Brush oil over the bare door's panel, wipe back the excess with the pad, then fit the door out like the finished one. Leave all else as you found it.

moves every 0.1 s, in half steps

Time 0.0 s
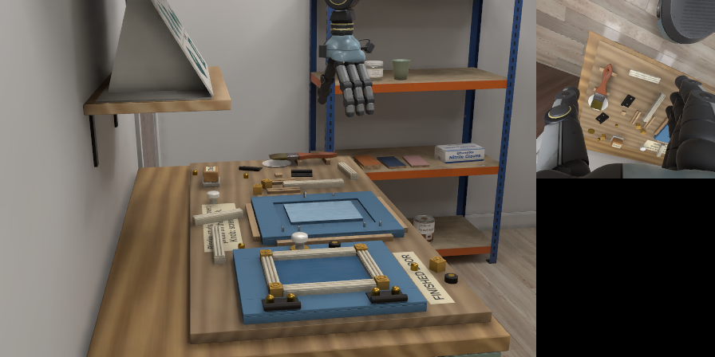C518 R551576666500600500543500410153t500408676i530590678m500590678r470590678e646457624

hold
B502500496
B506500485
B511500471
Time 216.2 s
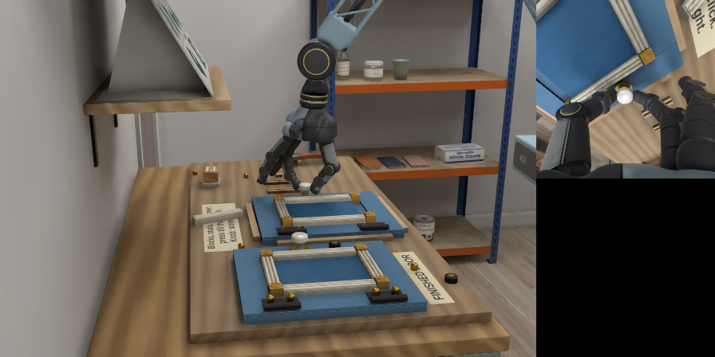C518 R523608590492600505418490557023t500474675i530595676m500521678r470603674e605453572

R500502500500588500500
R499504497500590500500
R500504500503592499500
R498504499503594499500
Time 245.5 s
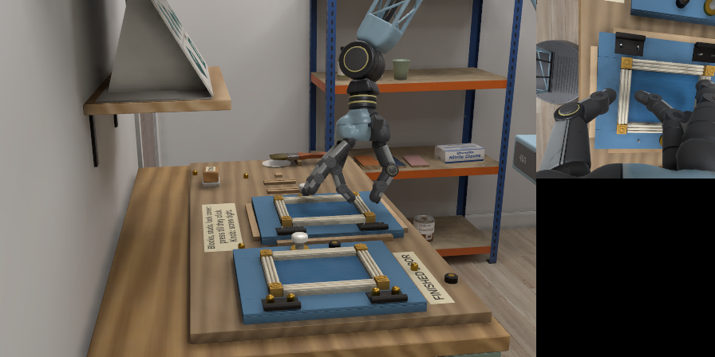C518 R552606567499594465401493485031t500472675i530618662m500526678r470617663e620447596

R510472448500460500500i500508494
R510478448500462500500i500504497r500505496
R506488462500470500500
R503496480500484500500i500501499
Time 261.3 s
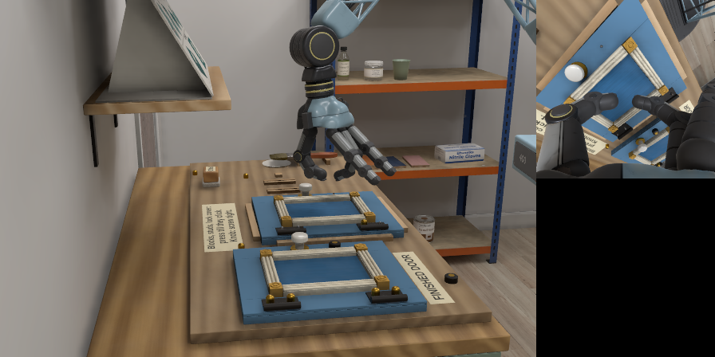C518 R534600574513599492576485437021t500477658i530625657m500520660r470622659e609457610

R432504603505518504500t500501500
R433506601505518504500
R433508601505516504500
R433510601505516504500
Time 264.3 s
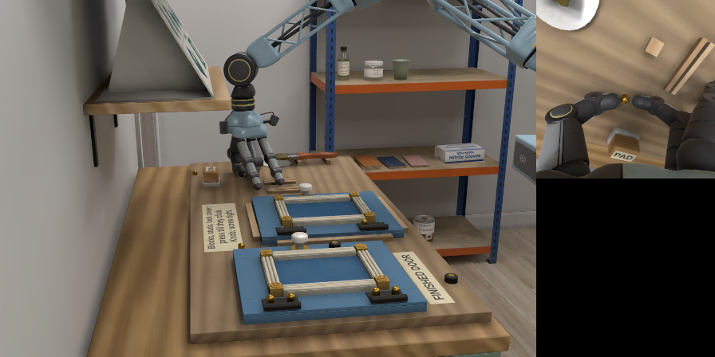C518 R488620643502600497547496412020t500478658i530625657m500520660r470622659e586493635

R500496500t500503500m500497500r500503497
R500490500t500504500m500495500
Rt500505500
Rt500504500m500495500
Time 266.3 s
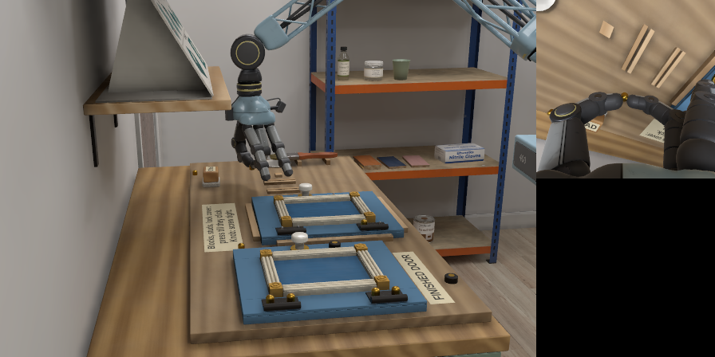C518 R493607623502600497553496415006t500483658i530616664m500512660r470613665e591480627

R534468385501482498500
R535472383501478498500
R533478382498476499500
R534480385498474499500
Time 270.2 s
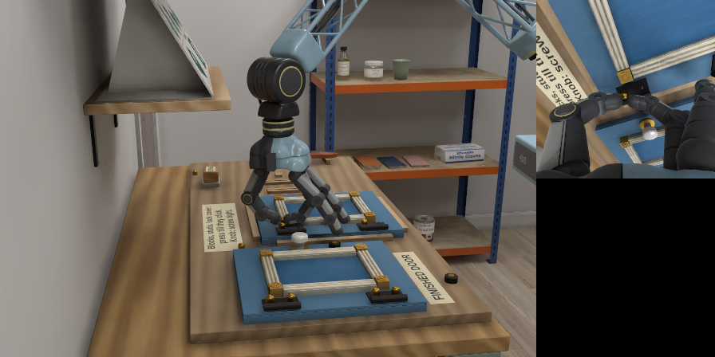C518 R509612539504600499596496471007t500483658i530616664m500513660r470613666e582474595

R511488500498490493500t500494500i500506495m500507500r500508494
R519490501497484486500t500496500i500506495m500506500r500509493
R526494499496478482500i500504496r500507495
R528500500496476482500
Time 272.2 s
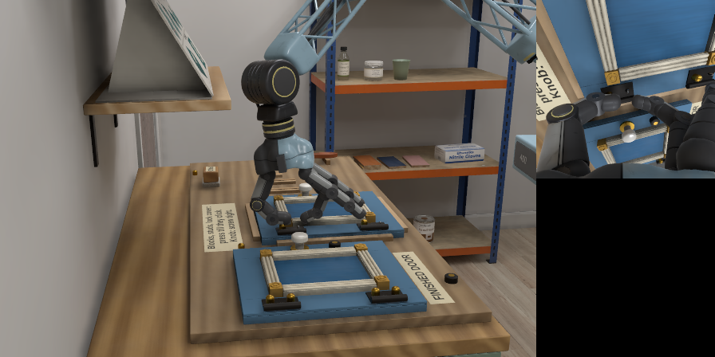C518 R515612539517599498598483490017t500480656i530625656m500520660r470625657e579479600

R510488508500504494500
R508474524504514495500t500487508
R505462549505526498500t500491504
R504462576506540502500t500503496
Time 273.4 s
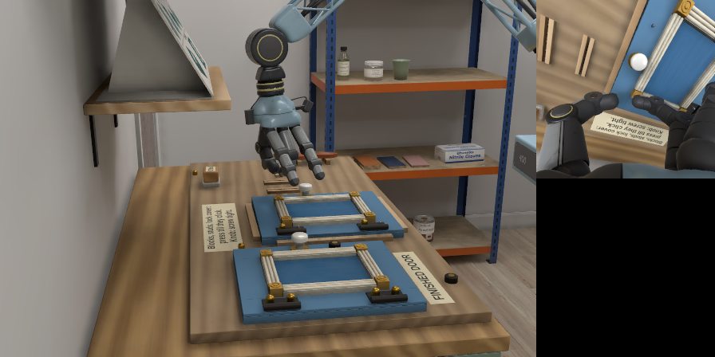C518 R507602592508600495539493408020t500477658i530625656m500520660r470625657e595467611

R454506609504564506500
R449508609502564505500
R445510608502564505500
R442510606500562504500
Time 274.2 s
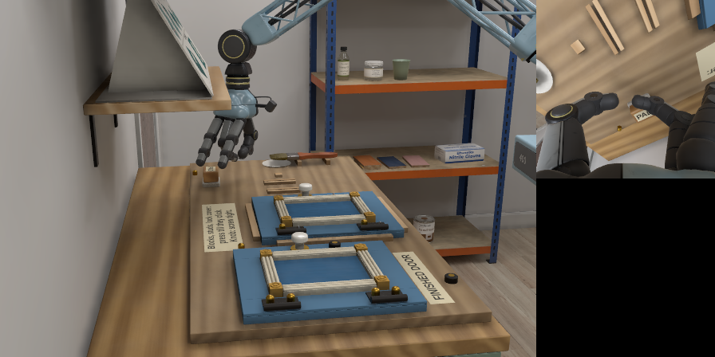C518 R481606638498600493449493414020t500477658i530625656m500520660r470625657e584484621

R409520573499546504500
R408522553499538504500
R411524538499528504500
R427524524500518504500
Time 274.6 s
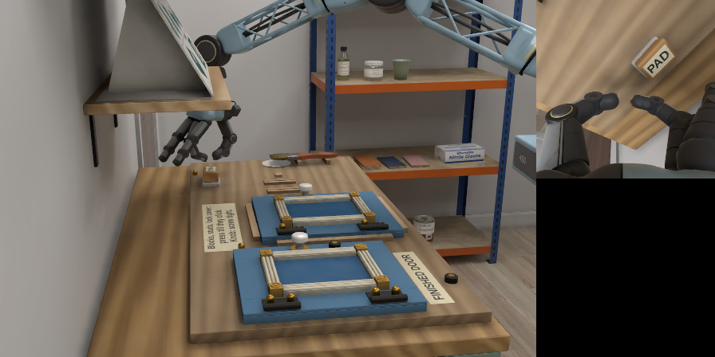C518 R462610651494600493426491433020t500477658i530625656m500520660r470625657e571505624

R444522513501510503500
R466514505501504503500
R484508498
hold
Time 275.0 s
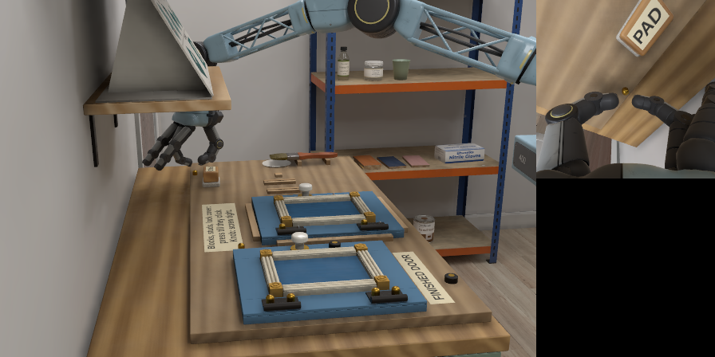C518 R454614653493600493423490437020t500477658i530625656m500520660r470625657e565516623

R499500497
R500502500500500500500
hold
hold
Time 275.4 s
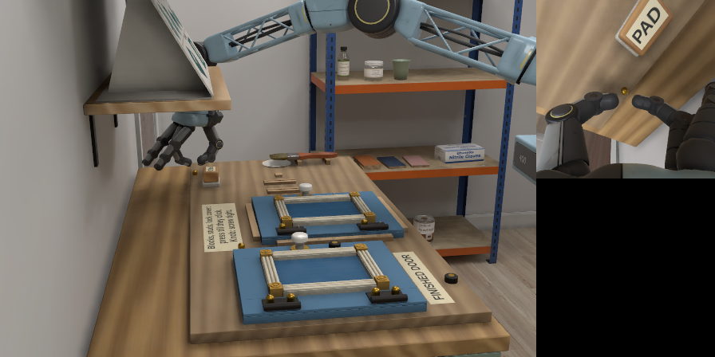C518 R454614653493600493423490437020t500477658i530625656m500520660r470625657e565516623

R501504498
R499508497
R500516496
R500520496
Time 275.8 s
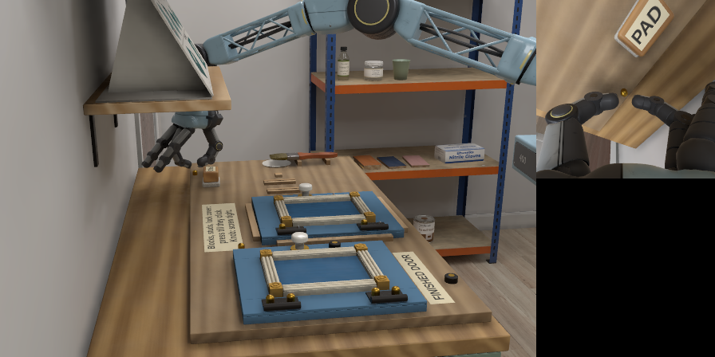C518 R453616652493600493423490437020t500477658i530625656m500520660r470625657e565517623

R499522497
R498518499
R500512500
R500506500
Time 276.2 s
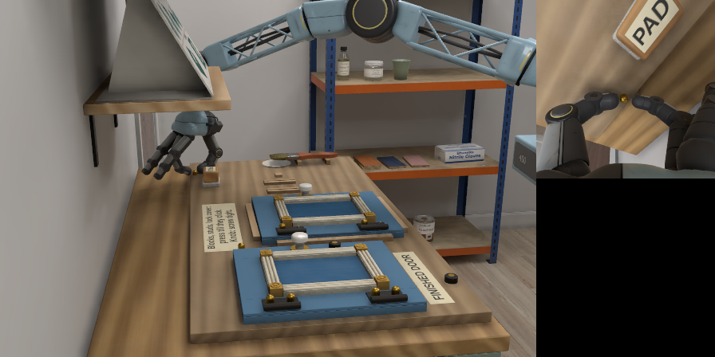C518 R453620652493600493423490437020t500477658i530625656m500520660r470625657e564519623

hold
R500502500
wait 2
R500498500t500501501m500496500
R502494501t500503500m500495499
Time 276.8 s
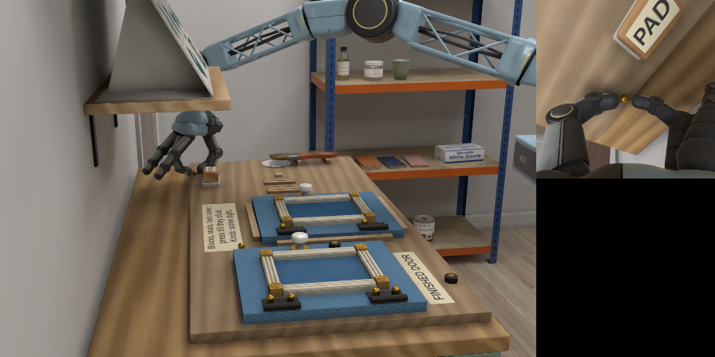C518 R453620652493600493423490437017t500478658i530625656m500518660r470625657e564519623

R502494501m500495500
Rt500504500m500495500
Rt500504500m500495500
Rt500504500m500495500
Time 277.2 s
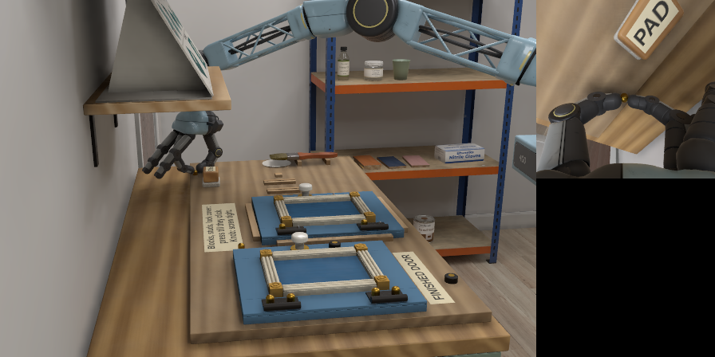C518 R454619652493600493423490437008t500482658i530625656m500513660r470625657e565518623

R500498500t500504500m500495500
Rt500500499i500499501m500498499r500499501
Ri500494505m500498498r500495504
Rt500500499i500493506r500494505
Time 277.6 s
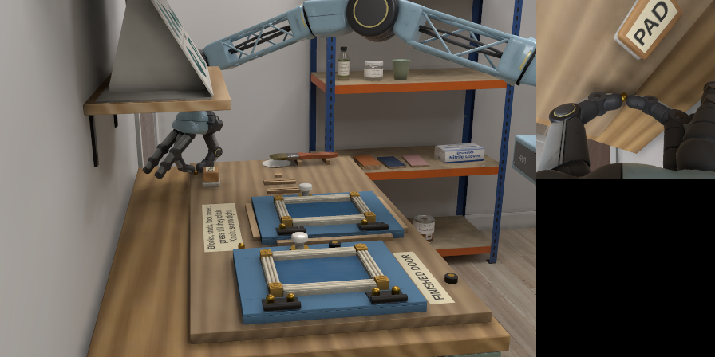C518 R454619652493600493423490437006t500482658i530622659m500511660r470622659e565518623

Rt500502499i500493506m500497499r500493505
Ri500494505r500494505
R500496500i500495504r500495504
R503490499
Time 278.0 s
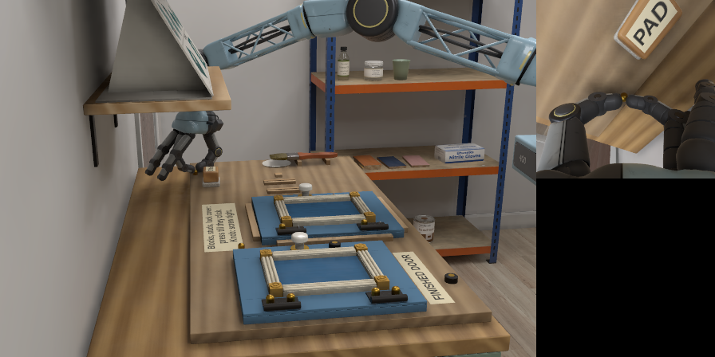C518 R454618652493600493423490437005t500483658i530615665m500511660r470615665e565518623

R513476494r500497502
R524462487e524448505
R544450474e540418506
R562448459e553396496
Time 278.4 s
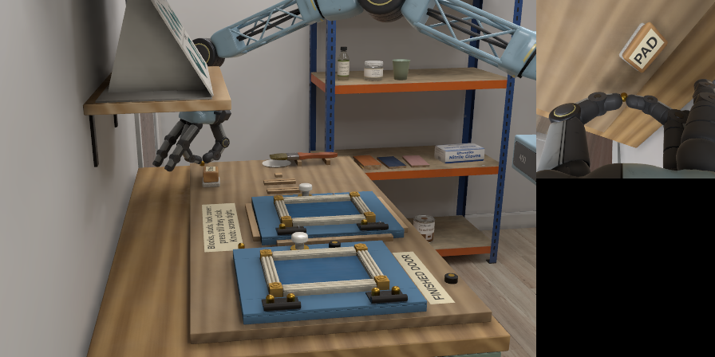C518 R461610648492599493423490437005t500483658i530614666m500511660r470613666e570507624

R574452444501500498500e556392482
R579462431
R582472423
R584476416501500498500
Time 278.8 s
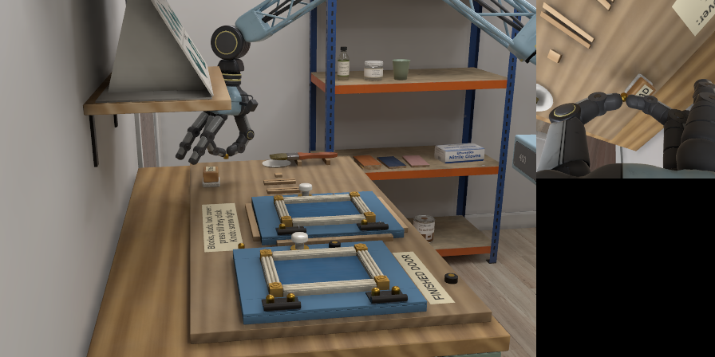C518 R478603633492600494423490437005t500483658i530614666m500511660r470613666e583483618

R584480412
R583484407
R583488407500500496500
R583490409
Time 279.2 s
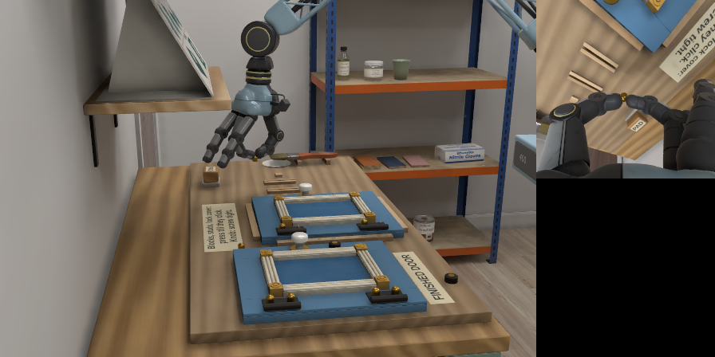C518 R496599613493600495423492437005t500483658i530614666m500511660r470613666e595466608

R581494408
R583496407
R583498407501498496500
R581500406
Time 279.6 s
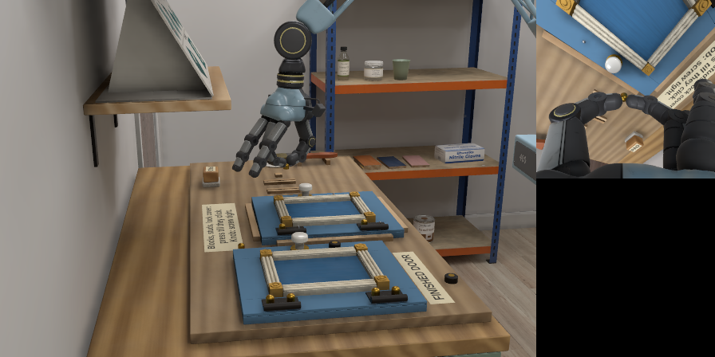C518 R514599593494600496423493437005t500483658i530614666m500511660r470613666e605455597

R579504408
R581504408
R581506406499500497500
R581510406
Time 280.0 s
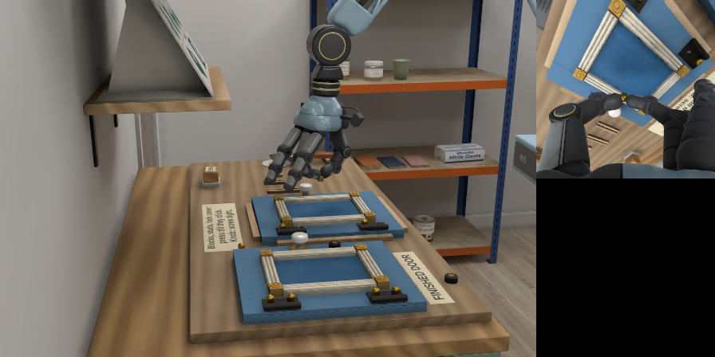C518 R532600572494600496423493437005t500483658i530614666m500511660r470613666e614448587

R583516409
R582518411501500498500
R578522416
R572528420
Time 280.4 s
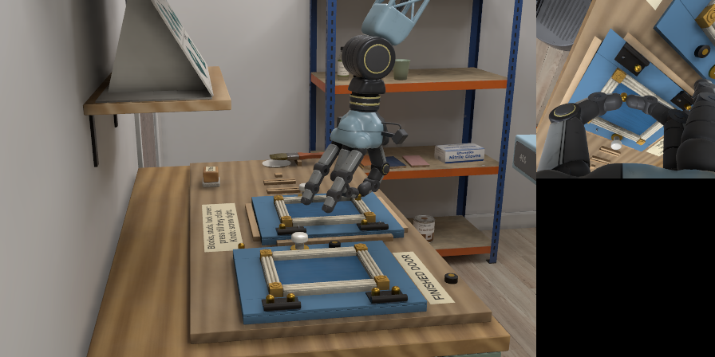C518 R549605553495600497423494437005t500483658i530614666m500511660r470613666e620444577

R559528439
R542524456
R524518475
R508512490
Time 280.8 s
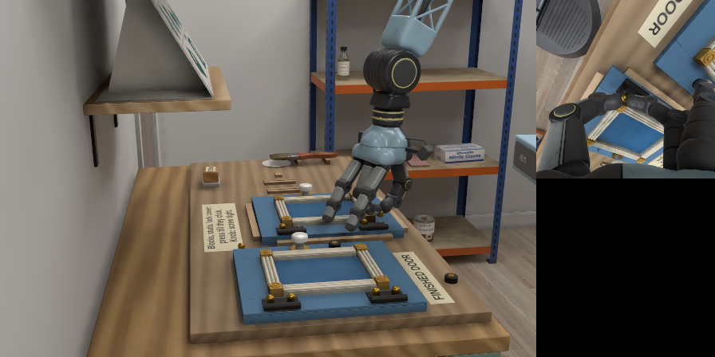C518 R557609544495600496423494437005t500483658i530614666m500511660r470613666e620444572

R503506499
R500504500
hold
R500500500
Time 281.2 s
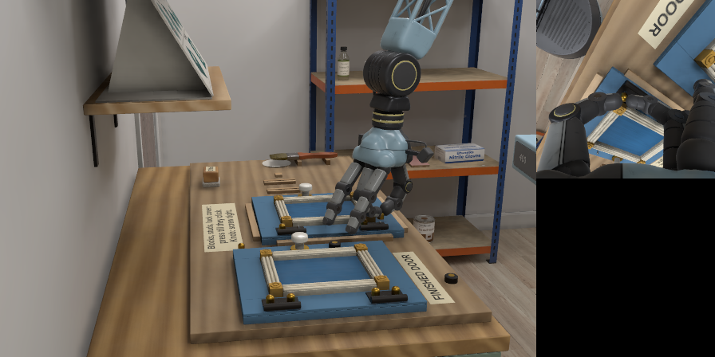C518 R557610544495600496423494437005t500483658i530614666m500511660r470613666e619445572

hold
hold
Rt500502500i500499500m500497498
hold
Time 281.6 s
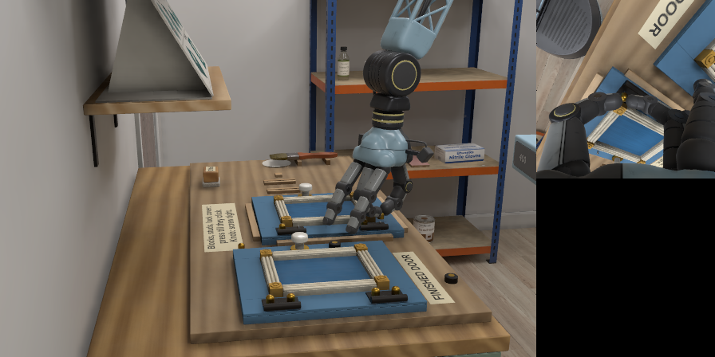C518 R557610544495600496423494437005t500483658i530613666m500511660r470613666e619445572

R499500502
R499502502
R499506502
R500508500
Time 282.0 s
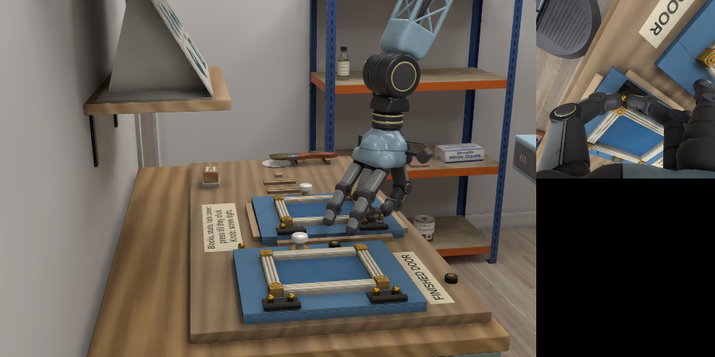C518 R557611545495600496423494437005t500483659i530613666m500511660r470613666e619445572

R500510500
R500508500
R500506500
hold
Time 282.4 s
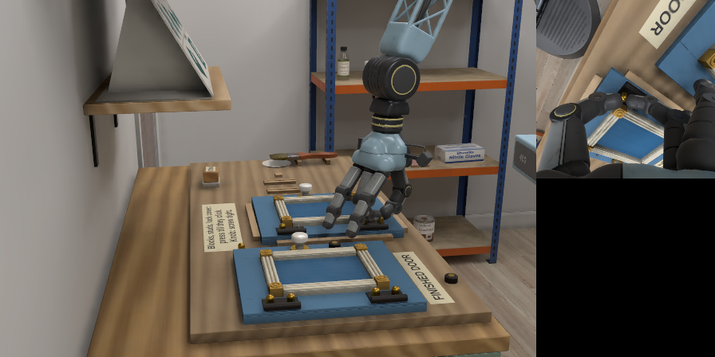C518 R557612544495600496423494437005t500483659i530613666m500511660r470613666e617446571

hold
hold
hold
R499498502t500501500m500499500
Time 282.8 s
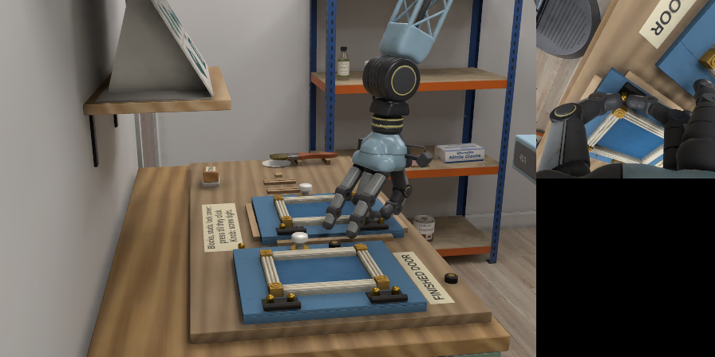C518 R557613544495600496423494437005t500483659i530613666m500511660r470613666e617446571

Rt500499500m500501500
R500498500
R500494500t500498500
R499488497t500497500i500503498m500504500r500503498
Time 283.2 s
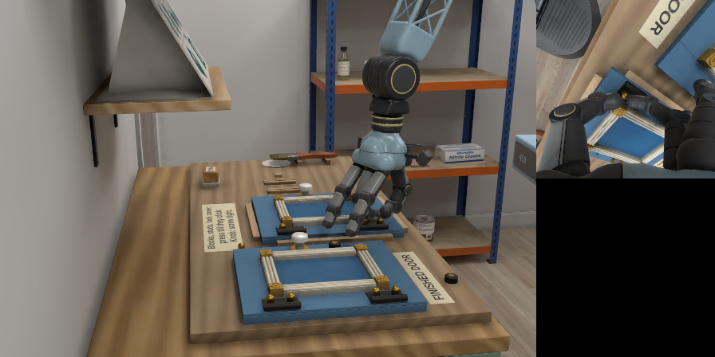C518 R557612545495600496423494437007t500482659i530613666m500512660r470613666e618445571

R492486493496500505500t500496500i500504497m500505500r500504497
R484490486492500510500t500495499i500507495m500508500r500508494
R479494482490500511500t500497499i500508494r500508494
R480500480489500513500i500507495r500507494
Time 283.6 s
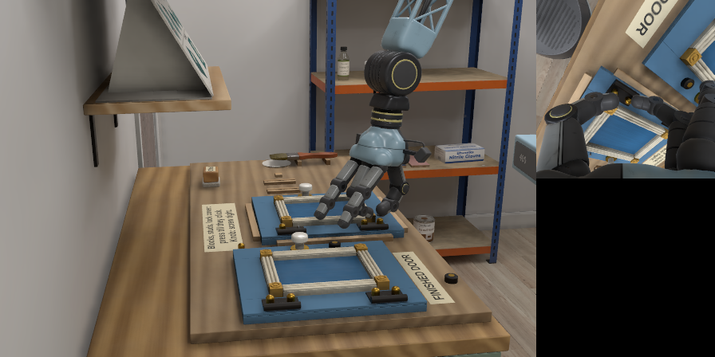C518 R553610541489599490423485438019t500478658i530621660m500519660r470622660e619445573

R486508486490500509500
R493514491494500504500i500502498r500501499
R495516496r500505496
R499520497499500502500r500505496
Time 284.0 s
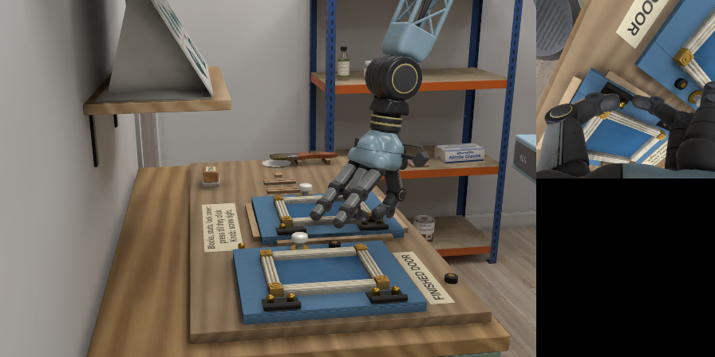C518 R551611539485598487424481438017t500480655i530624658m500520660r470623659e617446574

R500528500t500498503
R500532500t500496505
R496532499t500494507r500501499
R494532498t500492509
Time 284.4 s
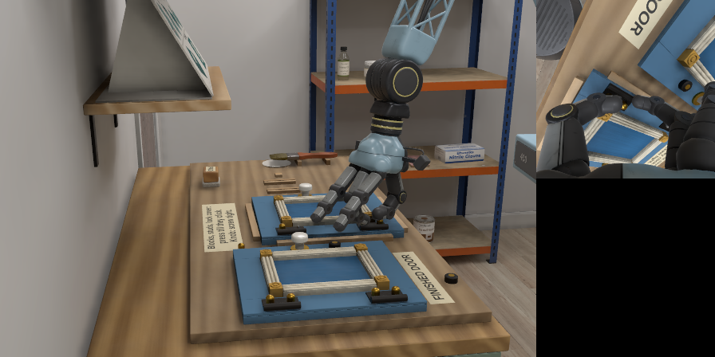C518 R552613540486598489424482438014t500483651i530624657m500520660r470623658e616446573

Rt500490511
Rt500489512
Rt500487514
Rt500486515
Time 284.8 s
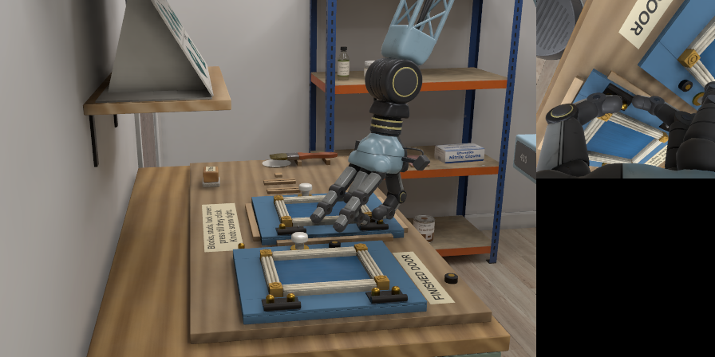C518 R552613540487599489424483438014t500483652i530624657m500520660r470623658e616446573

Rt500485515
R496526499t500483515
R496518499t500483515
R494504498494500504500t500483514
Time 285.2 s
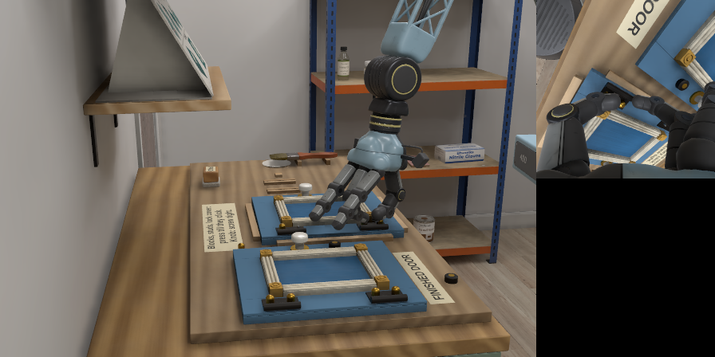C518 R551611539486598489424483438018t500479659i530624657m500520660r470623658e617446573

R490488498494504504500t500484511
R471470498495514502500
R446456495496524500500t500490503
R418456487494534498500t500504495
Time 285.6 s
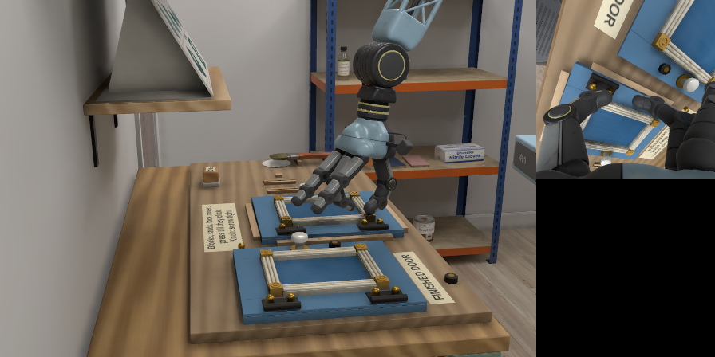C518 R543604538485598489416481449032t500466667i530624657m500520660r470623658e619445573

R396466481494544498500t500510492
R382482480494550498500t500511492
R378496478494552498500
R380514479494552498500
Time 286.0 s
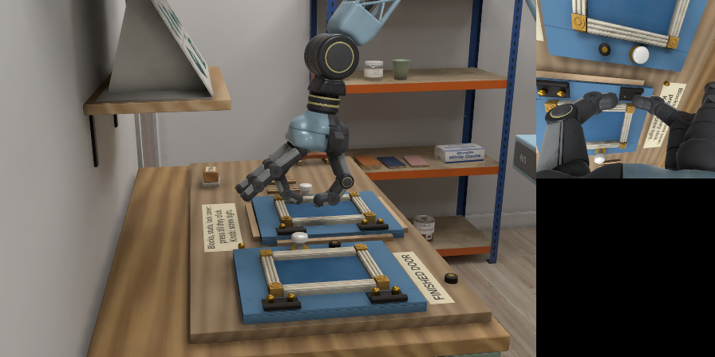C518 R517601534484598490403482485021t500476659i530624657m500520660r470623658e609450567

R382526480494552498500
R388540480494550500500
R398548482496544500500
R422546486496534500500
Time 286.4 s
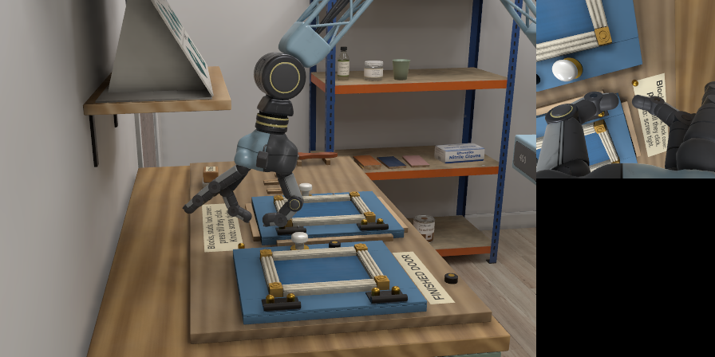C518 R494609530483598492403485520020t500477658i530624657m500520660r470623658e591463558

R446538491497524501500
R471526498499514504500
R489514496
hold
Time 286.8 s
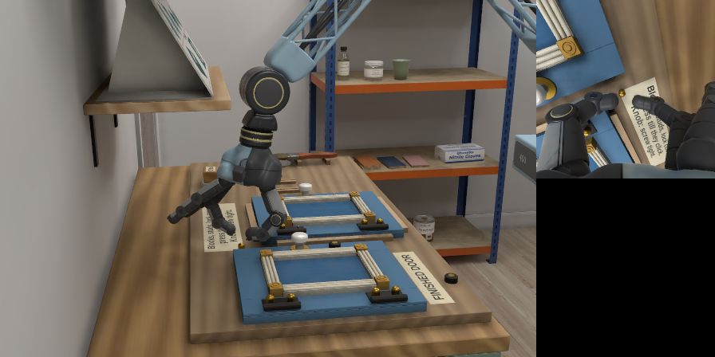C518 R488614529481598493406484529020t500477658i530624657m500520660r470623658e585470554

hold
R501500503500500500500
hold
R500502500
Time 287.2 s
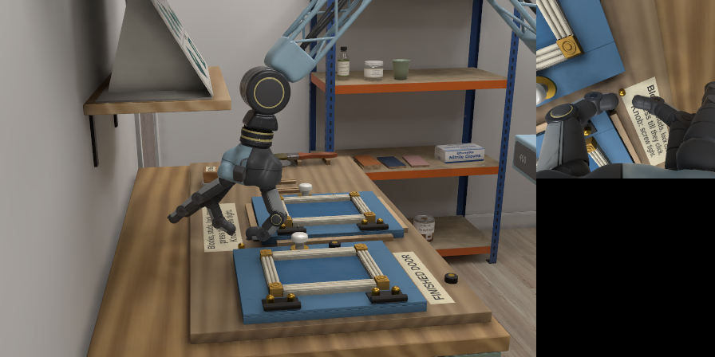C518 R488614529481598493406484529020t500477658i530624657m500520660r470623658e585469554

R501506498
R501510498
R502516501e492508505
R502520501
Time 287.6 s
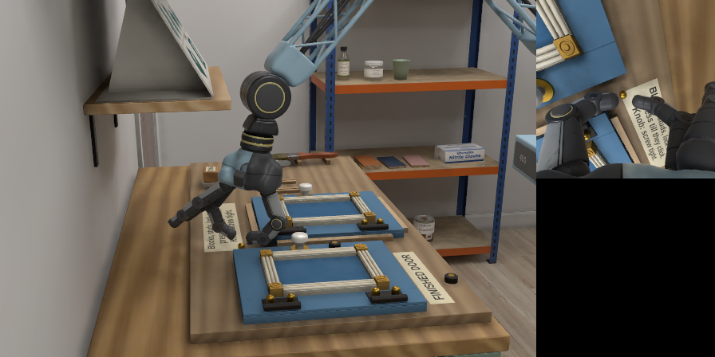C518 R488617529481598493406484529020t500477658i530624657m500520660r470623658e584470555

R502520501
R501518498
R501512498
R500506500
